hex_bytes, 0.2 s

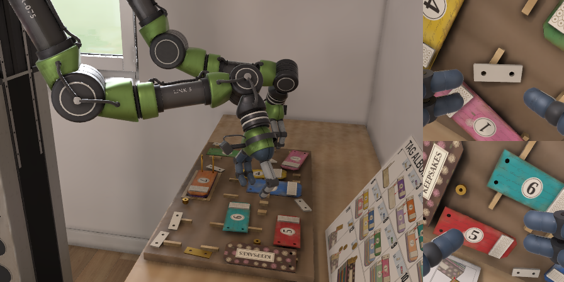R 102 453 837, 0 100 0, -41 0 91, 50, tips 0 -34 131, 12 33 132, -12 33 132. L 192 508 1232, -4 98 -19, -24 18 95, 51, tips 0 34 131, 12 -33 133, -12 -33 132. Base. Camera 583, 0 37 93, 100 -1 0

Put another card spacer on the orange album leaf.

8028057FD80080080099F8008008008008008008008008007F88008048057FD7EF997800800800800800800800800800800800800
